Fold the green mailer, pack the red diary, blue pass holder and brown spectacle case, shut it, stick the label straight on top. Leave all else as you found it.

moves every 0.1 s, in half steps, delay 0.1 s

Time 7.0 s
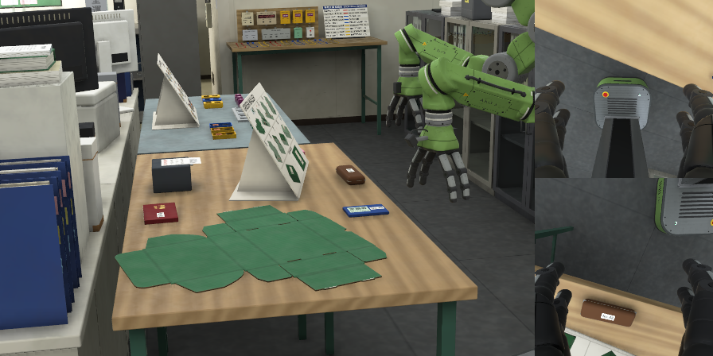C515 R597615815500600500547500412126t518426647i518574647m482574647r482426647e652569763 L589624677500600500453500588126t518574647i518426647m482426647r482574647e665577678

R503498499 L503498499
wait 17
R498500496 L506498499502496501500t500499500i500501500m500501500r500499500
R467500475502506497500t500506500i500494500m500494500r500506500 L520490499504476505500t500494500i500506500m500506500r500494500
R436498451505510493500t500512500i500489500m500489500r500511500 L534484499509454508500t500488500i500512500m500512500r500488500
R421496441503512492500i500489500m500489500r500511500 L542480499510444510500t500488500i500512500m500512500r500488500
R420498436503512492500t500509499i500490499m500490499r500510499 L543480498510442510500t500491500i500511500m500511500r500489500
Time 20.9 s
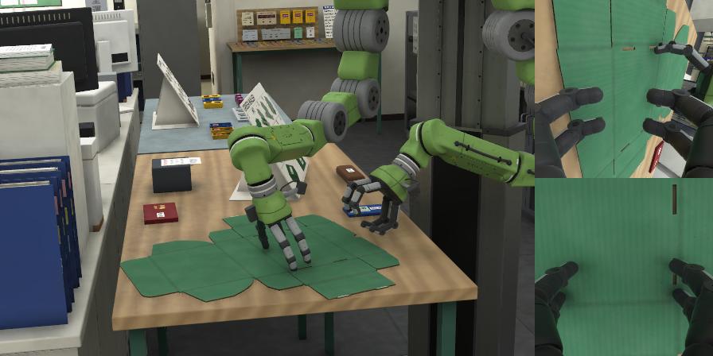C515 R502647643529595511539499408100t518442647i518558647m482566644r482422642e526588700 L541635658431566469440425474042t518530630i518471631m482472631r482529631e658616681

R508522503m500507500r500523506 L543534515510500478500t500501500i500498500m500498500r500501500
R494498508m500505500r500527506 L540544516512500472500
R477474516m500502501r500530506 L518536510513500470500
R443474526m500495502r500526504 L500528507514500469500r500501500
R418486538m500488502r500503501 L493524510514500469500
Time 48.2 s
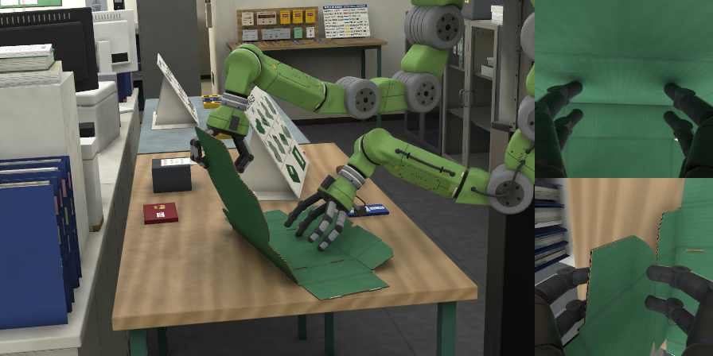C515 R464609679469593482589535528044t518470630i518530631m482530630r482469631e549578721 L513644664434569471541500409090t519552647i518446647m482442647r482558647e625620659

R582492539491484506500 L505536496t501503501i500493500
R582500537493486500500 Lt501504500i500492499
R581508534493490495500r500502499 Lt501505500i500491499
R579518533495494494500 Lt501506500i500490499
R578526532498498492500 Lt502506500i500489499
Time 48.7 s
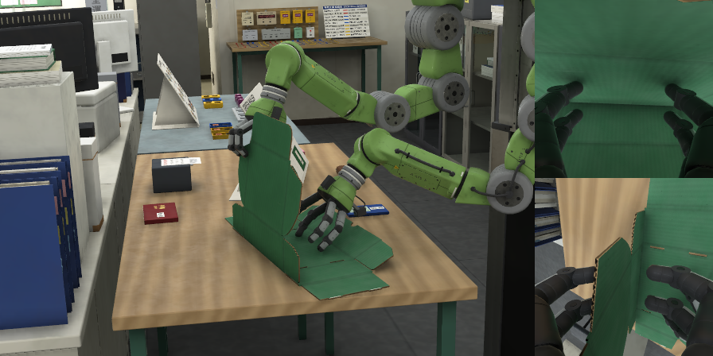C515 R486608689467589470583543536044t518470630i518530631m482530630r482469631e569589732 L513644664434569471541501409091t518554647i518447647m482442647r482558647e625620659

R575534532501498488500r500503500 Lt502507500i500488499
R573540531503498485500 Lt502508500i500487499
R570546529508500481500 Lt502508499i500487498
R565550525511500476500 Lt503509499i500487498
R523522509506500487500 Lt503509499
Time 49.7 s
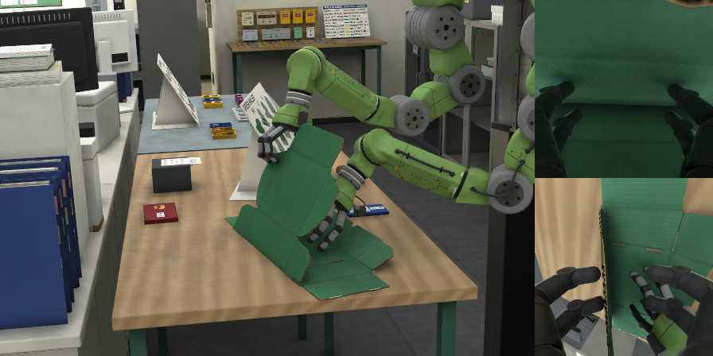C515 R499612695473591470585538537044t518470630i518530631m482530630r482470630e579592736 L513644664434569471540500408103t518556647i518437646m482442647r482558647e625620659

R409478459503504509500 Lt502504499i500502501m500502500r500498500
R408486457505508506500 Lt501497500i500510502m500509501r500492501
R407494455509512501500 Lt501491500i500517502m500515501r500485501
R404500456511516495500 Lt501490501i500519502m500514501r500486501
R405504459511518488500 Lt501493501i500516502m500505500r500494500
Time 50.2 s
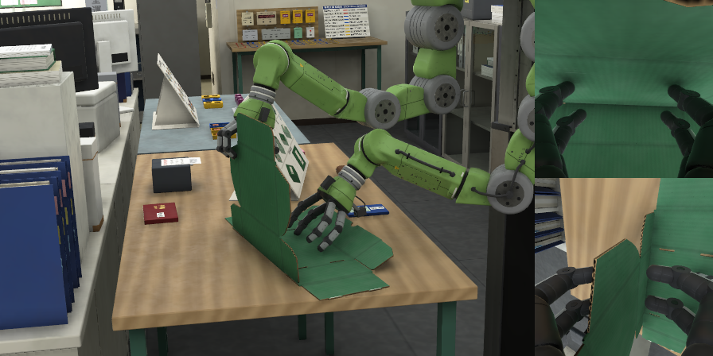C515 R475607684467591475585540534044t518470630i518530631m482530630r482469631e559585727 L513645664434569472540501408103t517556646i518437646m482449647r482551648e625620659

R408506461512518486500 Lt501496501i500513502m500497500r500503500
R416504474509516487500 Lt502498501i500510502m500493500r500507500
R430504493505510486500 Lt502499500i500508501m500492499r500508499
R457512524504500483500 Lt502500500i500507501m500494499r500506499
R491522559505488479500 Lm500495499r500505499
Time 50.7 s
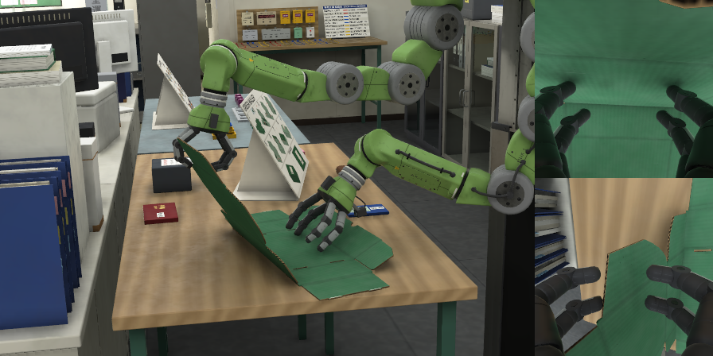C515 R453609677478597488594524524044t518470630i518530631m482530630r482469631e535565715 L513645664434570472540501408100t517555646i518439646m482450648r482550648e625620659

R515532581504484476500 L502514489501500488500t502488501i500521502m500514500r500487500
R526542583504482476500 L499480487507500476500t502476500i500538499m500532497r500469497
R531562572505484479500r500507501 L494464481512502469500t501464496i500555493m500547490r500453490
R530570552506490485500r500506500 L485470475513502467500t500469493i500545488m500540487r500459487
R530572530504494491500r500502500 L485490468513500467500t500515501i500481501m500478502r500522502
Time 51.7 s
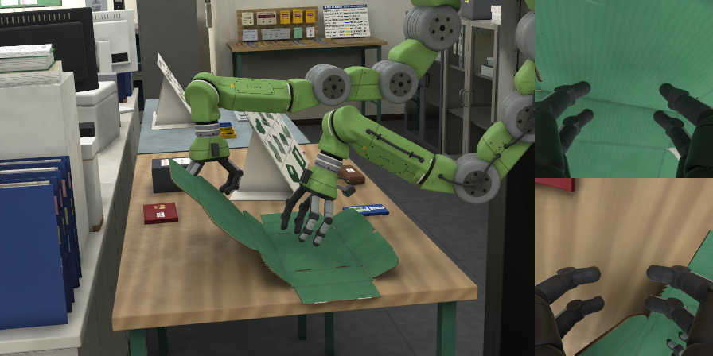C515 R459631700504600492592500540044t518470630i518530631m482530630r482470631e532569726 L510641657460590482540500408077t518547647i518454647m482454647r482546647e606614659

R512518501 L489502473510500478500
R516530501 L478502458516500462500
R510520500 L476502457517500461500
L480504462514500466500
L484504467513500470500
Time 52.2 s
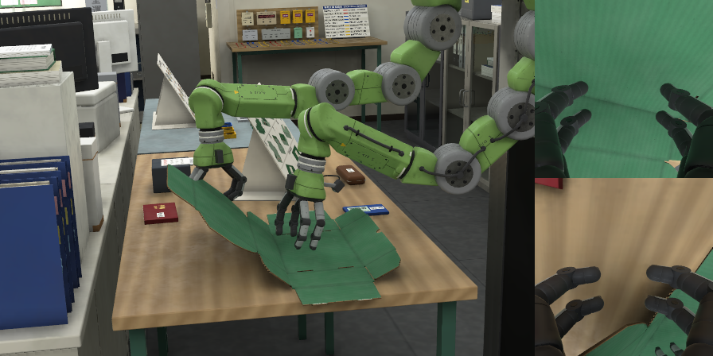C515 R461635701504600492592500540044t518470630i518530631m482530630r482470631e534572726 L507641652477597490540500408079t518548647i518452646m482453647r482548647e592606655

L488506472511500476500
L495516482507500483500
L500528490503500492500
L501534496501500498500
L504538498
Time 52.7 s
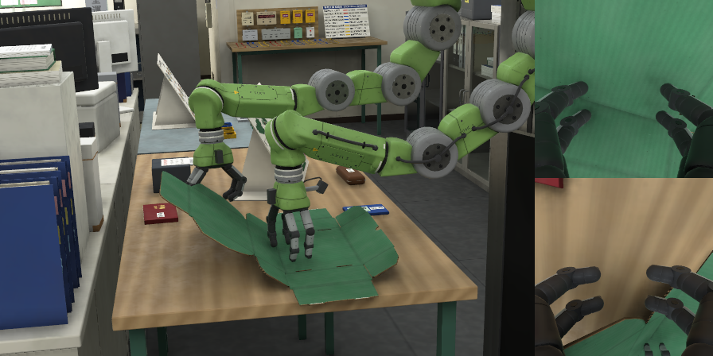C515 R461635700504600492592500540044t518470630i518530631m482530630r482469631e534572726 L504645645499600500540500408079t518548647i518452646m482452646r482548647e580596650

L507536497m500499501
R499502497 Lm500499502
Rr500501500 Lm500499503
hold
Lm500499504
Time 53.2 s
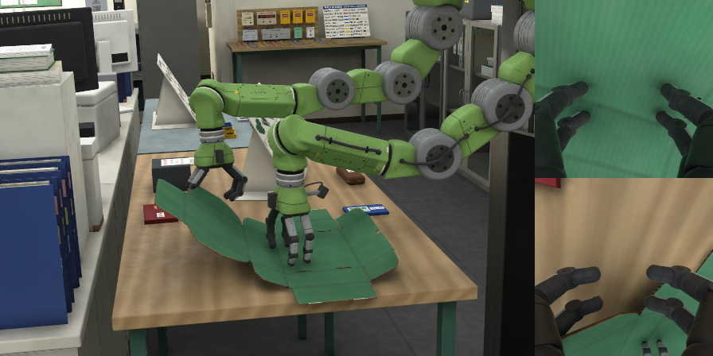C515 R462635701504600492592499540044t518470630i518530631m482530630r482469631e533572726 L503647645496600503539504408079t518548647i518452646m482452644r482548647e581597649

hold
R503498514501500503500r500502500 Lm500499505
R503494538
R515494549500504500500 L506514499
R531496540500510500500r500501500 L506490502494500491500m500499503
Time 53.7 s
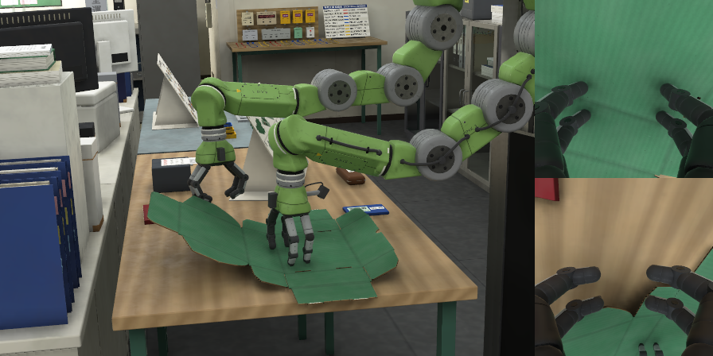C515 R462635704503600492592500539044t518470630i518530631m482530630r482470631e535573728 L503647645496600503539504408079t518548647i518452646m482452646r482548647e581597649

R556498524500520500500r500499500 L510474500496510495500m500501499
R583494511500528500500r500499500 L520476492497522498500
R598494502500532500500 L531490487498530499500m500501498
R600496496501534498500 L532496485500532500500
R573500497501524498500 L525506488500528500500m500500499
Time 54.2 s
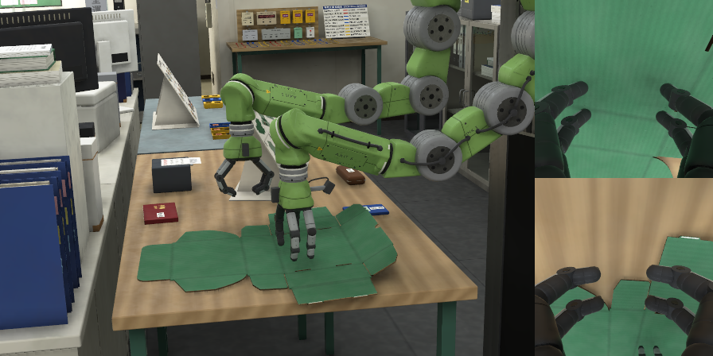C515 R480634710500600491598502517044t518470630i518530631m482530630r482470631e552583733 L507644643500600500523500403079t518548647i518452646m482452647r482548646e582597649

R533502498 L517516492500522500500
R506502499501502496500 L508526496500512500500
L504534498
L503528499
hold
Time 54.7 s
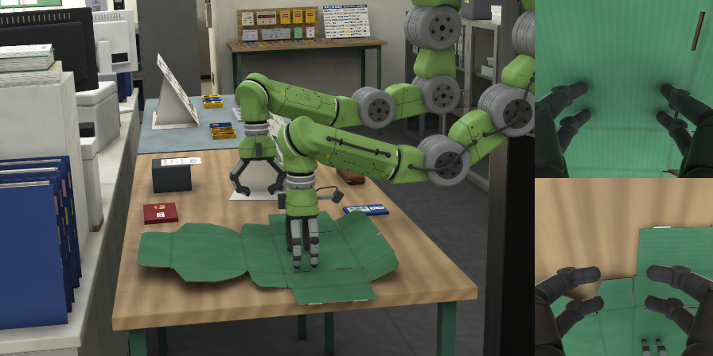C515 R487634710501600491600500510044t518470630i518530631m482530630r482470631e560586734 L510647642499600500510500400080t518548647i518452646m482452646r482548646e586600649

L507522500499500497500
Lr500499501
hold
hold
R470476498500502500500 L509494504499500502500i500499501
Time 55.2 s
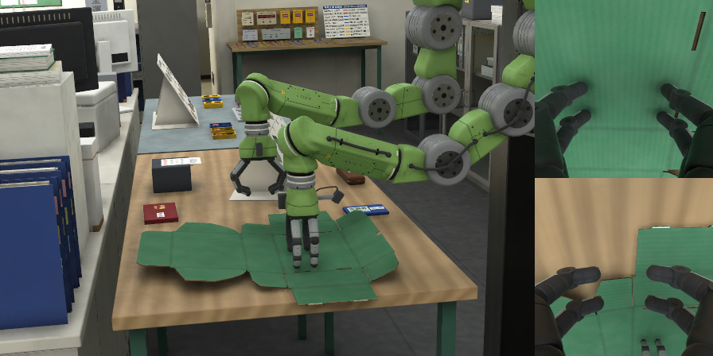C515 R487634710501600491600500510044t518470630i518530631m482530630r482470631e560586734 L510647642499600500510500400080t518548647i518452646m482452646r482549646e586600649

R442456499501506498500 L514472512499500509500
R442468504503514495500 L516466519498500520500i500500501
R457494509506522492500 L529482525497500529500
R467508513508528488500 L537492528497500532500i500501500
R468514515508532488500 L537492528496500534500
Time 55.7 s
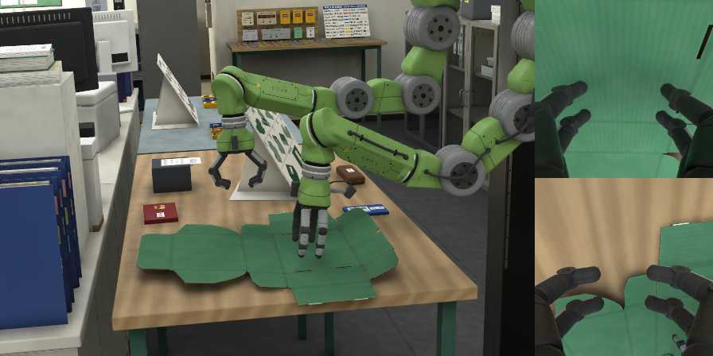C515 R475629711505600494600495500044t518470630i518530631m482530630r482470631e547578732 L513643645486599498509500400080t518548647i518451647m482452647r482548647e595607651

R465518515508534488500 L535494527496500534500
R464520514508534488500 L533498525499498533500
R465520512508532488500 L532498524499498533500
R469518513508530488500 L532500524496500534500
R482510509506518495500 L530508520496500534500
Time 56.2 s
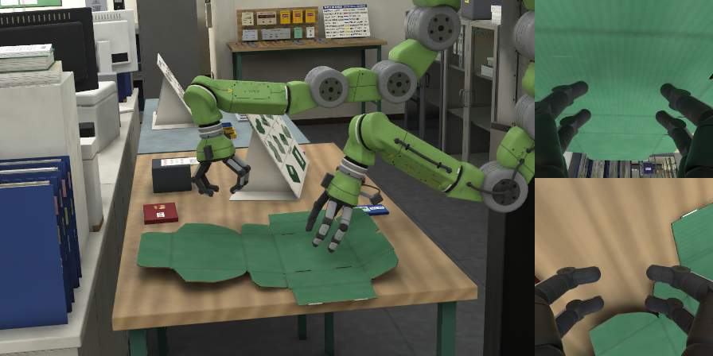C515 R466634715517599498594483470044t518470630i518530631m482530630r482470631e531571731 L521642652456590495510500401079t518548647i518452647m482452647r482548647e619617654

R495502504502506501500 L525518513499500533500
L518528505499500533500
L515532503498500530500
L512526501499502519500
hold
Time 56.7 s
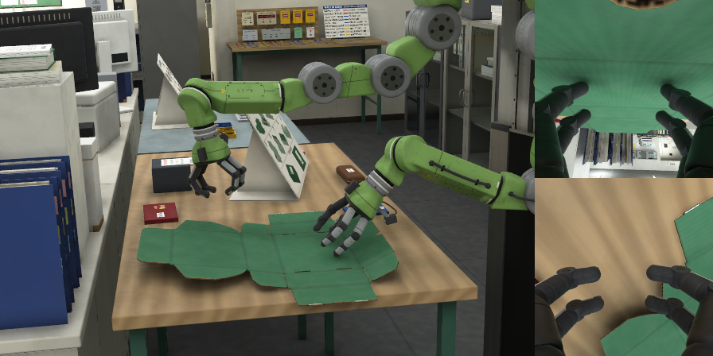C515 R463635716519598499591482462044t518470630i518530631m482530630r482470631e527569731 L525644656431572493511501401079t518548647i518453646m482452647r482548647e642621654

hold
Li500498500
R501500498
L506524502t501500500i500498501 B501500502
L509524508t502500500 B503499504
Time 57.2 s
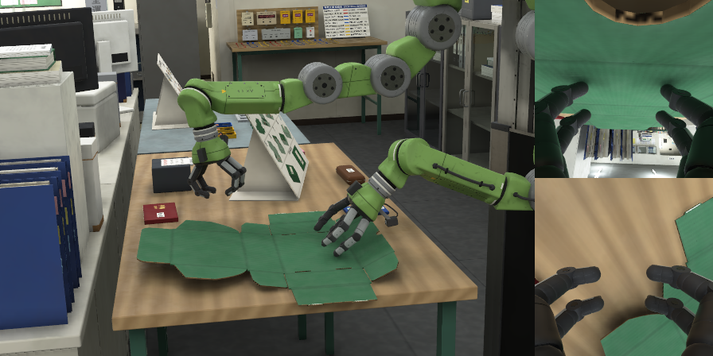C515 R463635716519598499591482462044t518470630i518530631m482530630r482470631e527569731 L525644656428569493510501401079t518548646i518453646m482452647r482548647e644621653

L513524513498504496500 B506498507
L515524517498506496500 B509497510
R500500500 L519524522499506494500i500497501 B511497513
L519524525499506494500t502499501 B512496515
L520524528499508494500t502498501i500496501 B513496517
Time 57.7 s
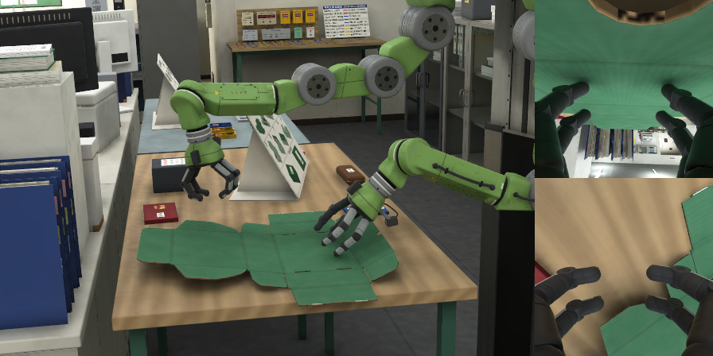C515 R459635710519598499592482465044t518470630i518530631m482530630r482470631e523569727 L525644656428569493510501400079t518549646i518453646m482452647r482548647e644621653

L523524530498508496500 B514496518
L523526530499508497500 B514496518
L523526530501508496500i500496501 B514495518
L522526532501508496500i500496501 B514495518
L522526532501506496500i500495501 B514496517
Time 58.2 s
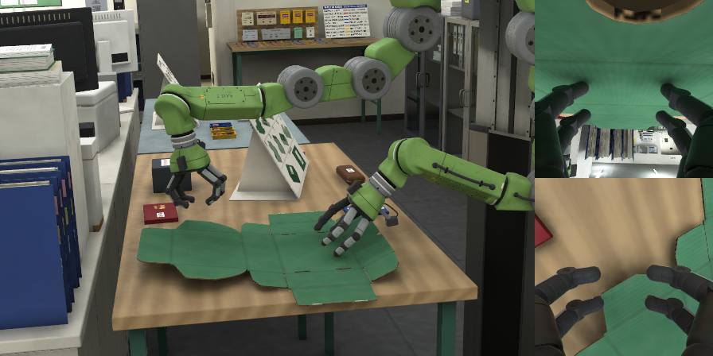C515 R452635697519598501594482471044t518470630i518530631m482530630r482470631e514569718 L525644656428569493510500400079t519548647i518453647m482452647r482548647e644621651

L520526528501506496500t501498500 B513497515
L517526521501506496500 B511497513
L515526517 B508497511
L511526515499504497500i500495501 B506498508
L509526511t501499500 B504499505
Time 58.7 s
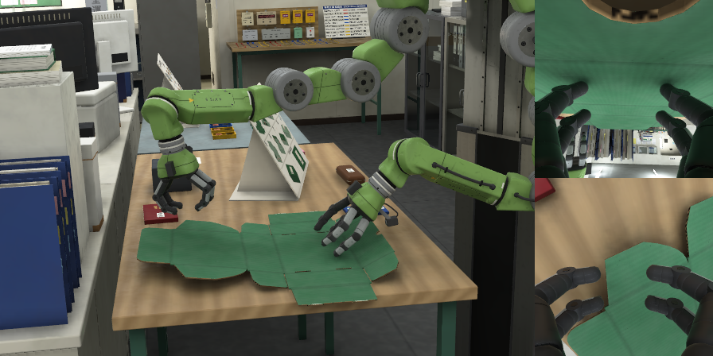C515 R446635685519598502595482476044t518470630i518530631m482530630r482470631e507569710 L525644656428569494510501400079t518548647i518453647m482452647r482548647e644620649

Li500494500
L504526501499500494500
hold
hold
R499530497499500502500 L500500500500500500500
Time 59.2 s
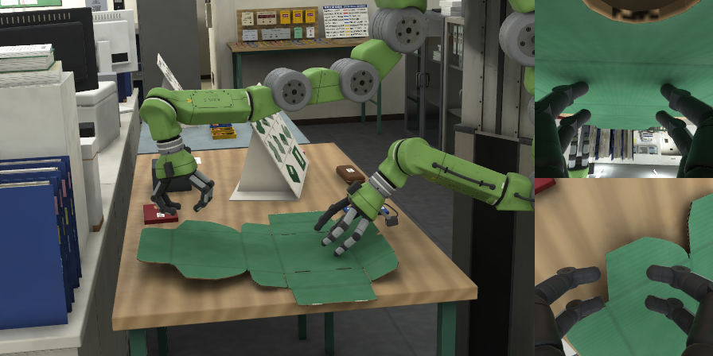C515 R445635684519598502596482477044t518470630i518530631m482530630r482470631e506569709 L525644656428569494510501400079t518548646i518453647m482452647r482548647e644620649

R502560494499500504500 Li500493500
R510562492 Li500497500
R517542492 Lt500500501i500503500
R527520492499500504500 Li500505500
R535500492498500506500 Lt499500500
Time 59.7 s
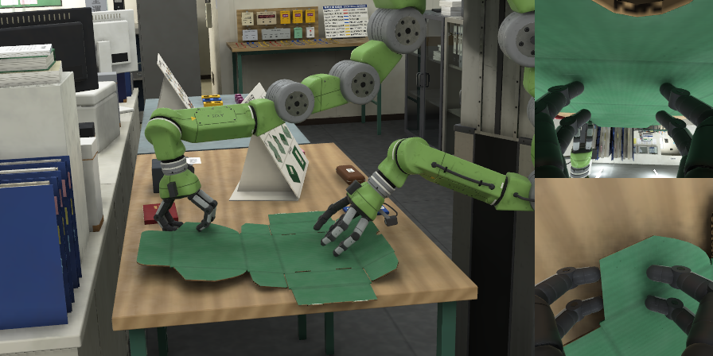C515 R447647683517599502596484477045t518470630i518530631m482530630r482469631e508576709 L525644656428569494510501400083t519547647i518449647m482452647r482548647e644620649

R538468494499498512500m500500501
R536440500499496519500
R539420503497494525500 Lt500501500
R544414503498492528500
R553416505499490526500r500501500
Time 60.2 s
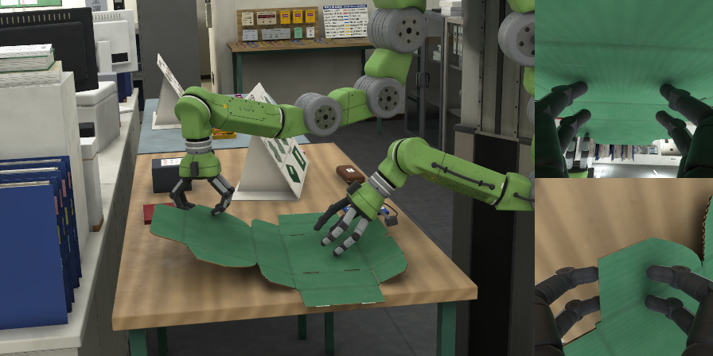C515 R456634682499600499598501480045t518469630i518530631m482530631r482469631e524585712 L525644656428570494509501400080t518548647i518452647m482452647r482548647e644620649

R560422507500488524500
R569430509500486524500
R576438509500484524500
R580450511500484524500t500501501
R574460512499484523500
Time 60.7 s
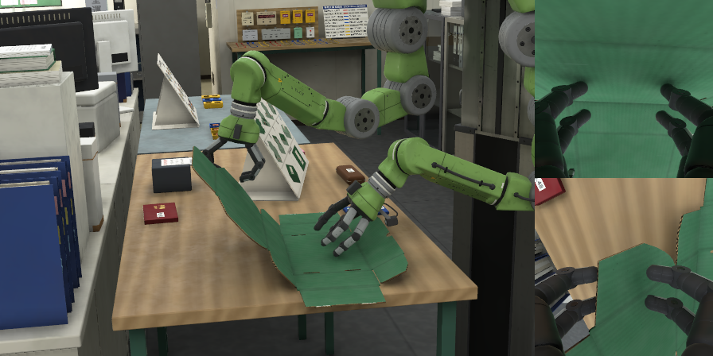C515 R471616684477597497597523491045t518469630i518530631m482530631r482469631e547589719 L525644656428570494509501400080t518548647i518452647m482452647r482548647e644620649

R546476507498490513500
R516492501499496504500t500501500
hold
Rt500500499
Lt501500499
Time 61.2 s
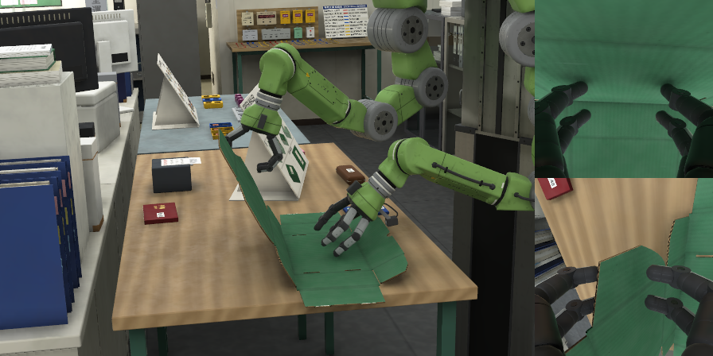C515 R480610686466594493594534498044t518470631i518530631m482530631r482469631e558592724 L525644656428570494510501400080t518548647i518452647m482452647r482548647e644620649

hold
R504500501500502500500 L504500501500502500500
R505504496499504497500 L509498497499504497500
R505508493501508496500 L516496494498504496500i500501500
R503510492501508496500 L524498490499504497500t500500501
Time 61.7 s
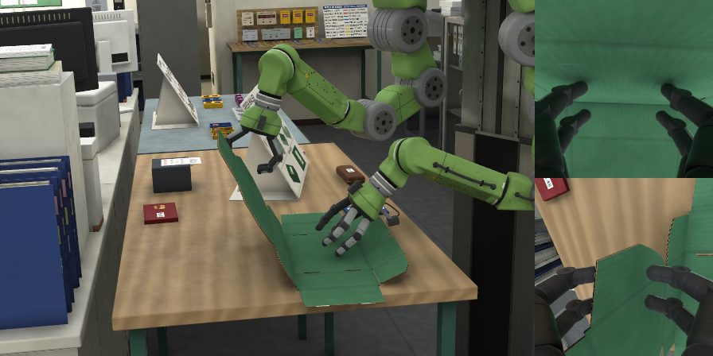C515 R481611685467594494594533495045t518470631i518530631m482530631r482469631e558592723 L526644655429571495508500400080t519548646i518452647m482452647r482548647e644620649

R502510494501508496500 L526502486499502497500
R499506497502506494500 L521510490i500499500
R497504498502504494500 L515518496i500499500
R491504499503504492500 L511528498i500501500
R493504500 L508534498i500501500
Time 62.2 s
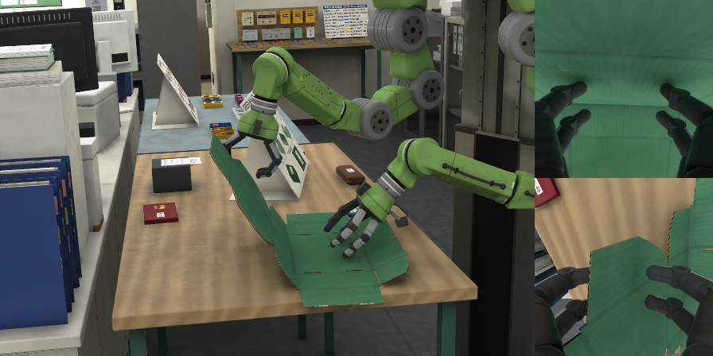C515 R480614684472596497596528490045t518470631i518530631m482530631r482469631e555591721 L530644653429570496507500400080t518547647i518451646m482452647r482548647e649619649

Rt500499500 Lt500501500
R498500499501500498500
Lt501501500i500502501
hold
Rt500501500
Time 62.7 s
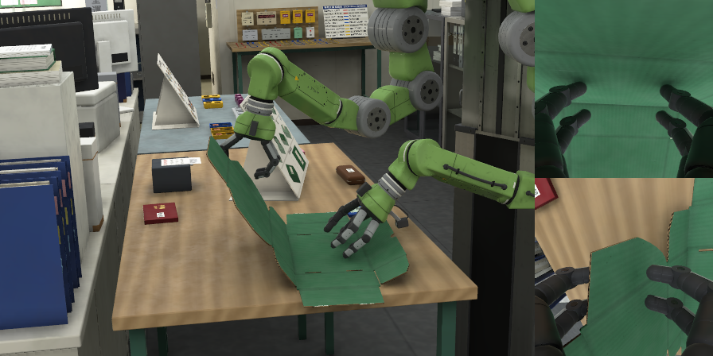C515 R479614684474597498596525490046t518469631i518530631m482530631r482469631e553589720 L531644653429570495508501400080t517547646i518451646m482452647r482548647e649619649

Li500502502
Lt502501501
R499500497 Li500503502
L508532498497502493500
hold
R499500497 Lt503501500
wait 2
R499500497 Li500503501
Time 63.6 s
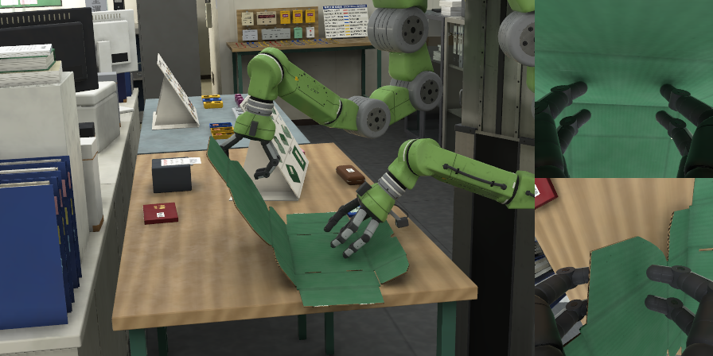C515 R479614684474597498596525490045t518469631i518530631m482530631r482469631e553589720 L531644653429570496507501400080t518548647i518451647m482452647r482548647e649619649

R498500496 L507534497 B499501498
R495500494 L505534496499498494500 B499502497
R493500493500498500500 L505534496 B498503495
R492498490 L503534495499498494500 B498504494
R491498489499496502500 L502534494499496494500 B497505493
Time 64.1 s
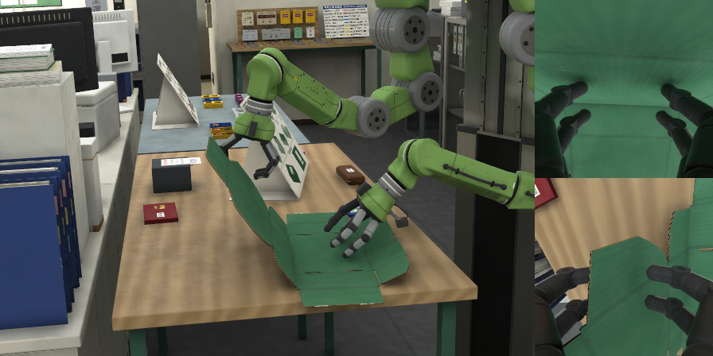C515 R479614684475597499596525489045t518469631i518530631m482530631r482469631e553589720 L530644653429570496506501400080t518548646i518452646m482452647r482548647e649619649

R490500486 L500534493499496494500 B496506492
R489500485500496500500 L500534493499496494500t503501501 B496507490
R489500485500496500500t500501499 L501534491499496494500 B496508489
R485500483500494500500 L500534490499494494500 B495509488
R485500480500494500500 L498534489499494494500t503501500i500503501 B494509486
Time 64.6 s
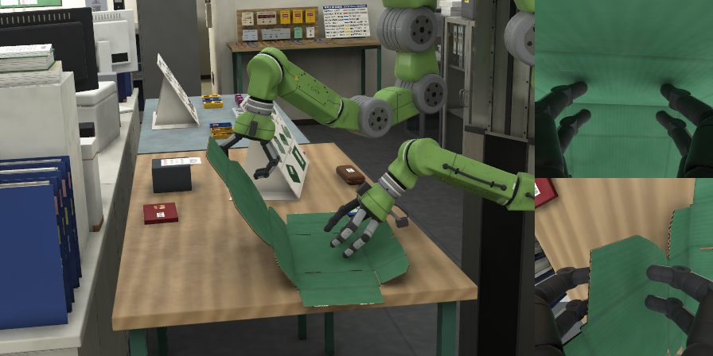C515 R479614684474597498596525489045t518469631i518530631m482530631r482469631e554589718 L530644653429570496506501400080t518548647i518452647m482452647r482548647e649620646

R483498479500494500500 L498534489499494494500i500504501 B494510485
R483498479500494500500 L498534489499494494500 B494511485
R481500478500494500500 L496534488499492494500 B493511484
R481500475499494502500 L496534488499492494500 B493511483
R480500476499492502500 L495534487499492494500 B492512482
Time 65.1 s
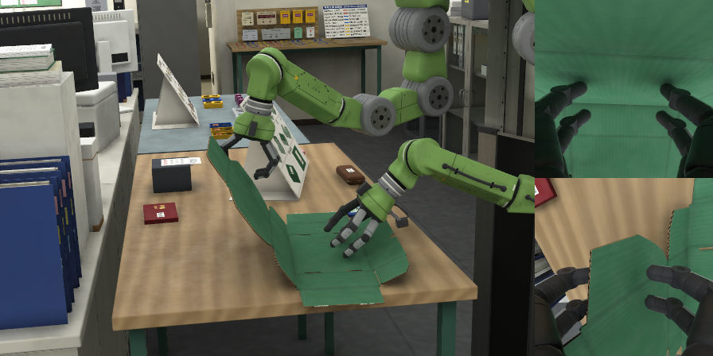C515 R479614684475597498596525489044t518470630i518530631m482530631r482469631e556587716 L530644653429570496506500400080t519548647i518451646m482452647r482548647e648620642

R478500475502492501500t500499501 L495534487499492494500t502501500i500504501 B492513481
R478500473502492501500 L495534487499490494500 B492514480
R479498471499492502500 L496534485500490493500 B492514480
R479500471499492502500 L494534484499490494500 B492514479
R476500471500492500500 L496534485499490494500 B492514479
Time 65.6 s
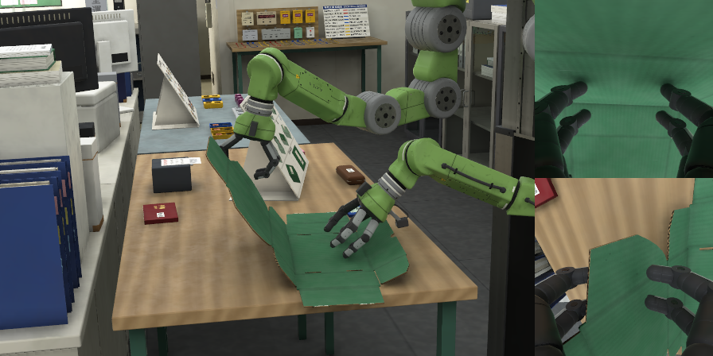C515 R479614683474597498596525490045t518469631i518530631m482530631r482469631e559586713 L530644653429570496506501400080t518548646i518451647m482452647r482548647e647621638

R476498471500492500500 L493534485499490494500i500505501 B491515479
R476500471499492502500 L493534485499490494500t502501501 B491515479
R477500470499490502500 L494534484499490494500 B491515478
R476500471500490500500t500501500 L494534484499490494500 B491515478
R476498471499492502500 L494534484499492494500 B491515479
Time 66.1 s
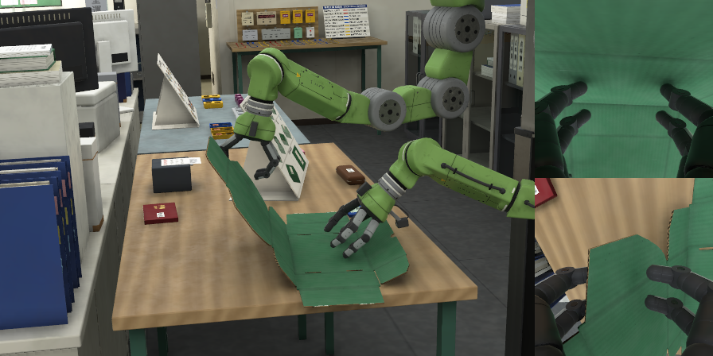C515 R479614683475597498596525490045t518469631i518530631m482530631r482469631e561583710 L531644653429570496506501400080t518548647i518451647m482452647r482548647e646621633

R476498471499492502500 L494534484499492494500i500505501 B492514479
R477500470499492502500 L494534484498492492500 B492514479
R476500471500492500500 L494534484498492492500t503502500 B491515479
R478500473500492500500 L494534484499492494500 B491514479
R478498473501492503500 L496534485499492494500i500506501 B492514480
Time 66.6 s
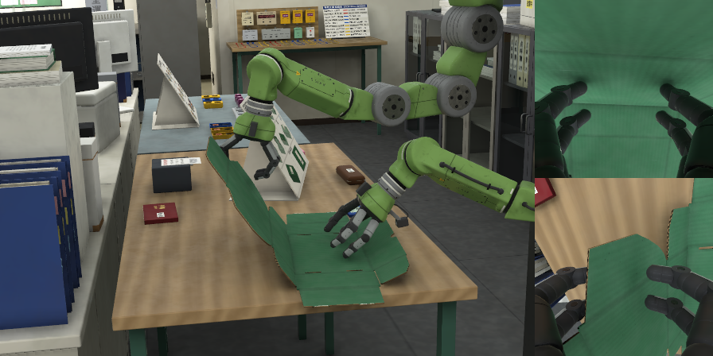C515 R479614683475597498596524489045t518469631i518530631m482530631r482469631e564579707 L531644653429570496507501400080t518547647i518451647m482452647r482548647e644621629

R479498474499492502500 L496534485499492494500 B492513481
R478500475499492502500 L496534485499492494500 B492513481
R480500476500492500500 L499534484499492494500 B493512482
R483498476500494500500 L497534486499492494500t503502500 B493512482
R481498478501494503500 L497534486499494494500 B493511483
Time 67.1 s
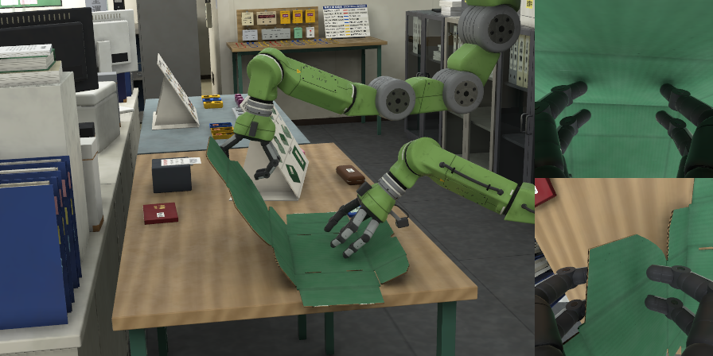C515 R479614683475597498596525490045t518470631i518530631m482530631r482469631e566576704 L531644653429570496506501400080t518548647i518451647m482452647r482548647e643621625

R485500480499494502500 L499534487499494494500t503502500i500506501 B494511485
R486500481500494500500 L502534487497494493500 B494510486
R485500483500494500500 L502534487497494493500i500506500 B494509486
R485498483t500500501 L502534487499494494500 B495508488
R489498485499496502500 L502534489499494494500i500507500 B496508489
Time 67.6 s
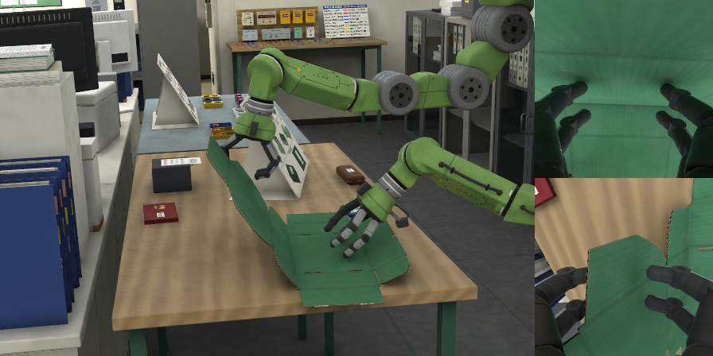C515 R480614683475597498596525490045t518470631i518530631m482530631r482469631e568572702 L531644653429570496506501400080t519548646i518451647m482452647r482548647e641621622

R490500486 L504534491 B496507490
R492500487500496500500 L505534489497496493500 B496506491
R492500490500496500500 L505534489 B497505493
R493498493 L507534490500498493500 B497504494
R495500494 L508534491499498494500 B498503496
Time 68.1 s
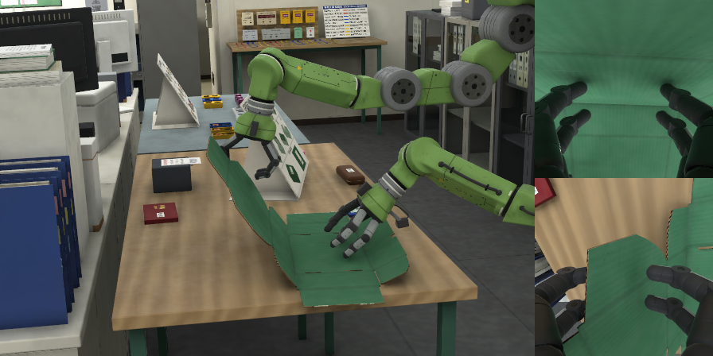C515 R480614683475597498596525489045t518469632i518530631m482530631r482469631e569569700 L531644653429570496506501400080t519548646i518451646m482452647r482548647e640621620

Rt500500499 L509534494499498494500 B499502497
R499498497500498500500
R499500497 Li500507501
Lt503503501
hold
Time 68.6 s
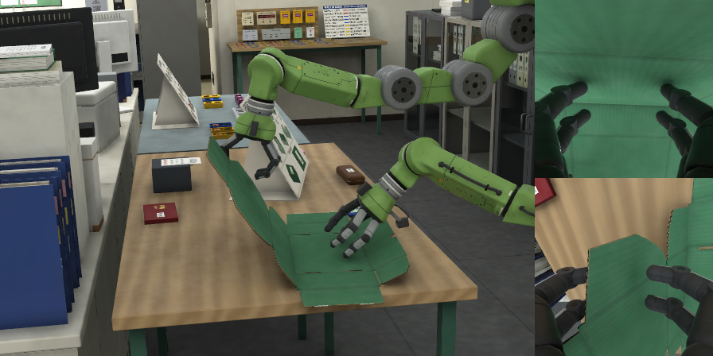C515 R480614683475597498596525490045t518469632i518530631m482530631r482469631e569569700 L531644653429570496506501400080t518548646i518452646m482452647r482548647e640621620

Li500507501
L510534492
Lt503502500
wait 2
L503518499500504500500
Rt500501500 L506532499499506497500
L507536497
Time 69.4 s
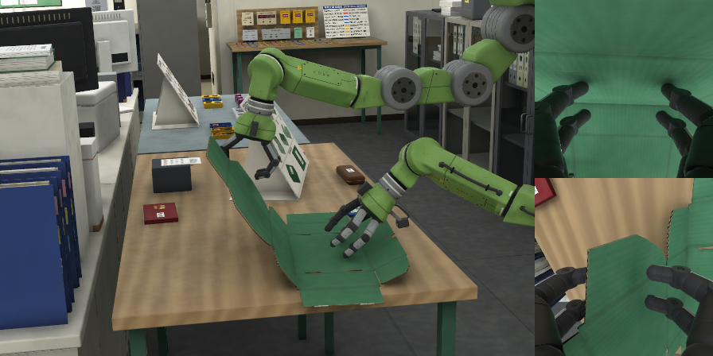C515 R480614683475597498596525490045t518469632i518530631m482530631r482469631e569569700 L531644653428570497505501400080t519549647i518453647m482452647r482548647e641621620

R506498499
R537488506499496509500e540550508 Li500505500
R571476513498492518500e578588517 L506536495t501500500i500504500e508506496
R594474516495488521500 Lt501499500e509500494
R601476511495482521500 Li500503500
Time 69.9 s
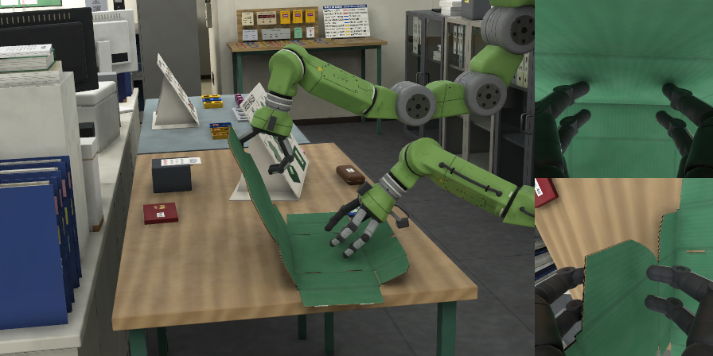C515 R490610685466594495594534493045t518469632i518530631m482530631r482469631e578579702 L531644654428569497504500400080t519550646i518454646m482452647r482548647e640622620

R606486508495482514500
R606496505494484505500t500500499 Lt501498501i500503501
R603506502491488499500r500501499
R601518501491492496500 Li500502501
R598530502494496491500 Lt501498501
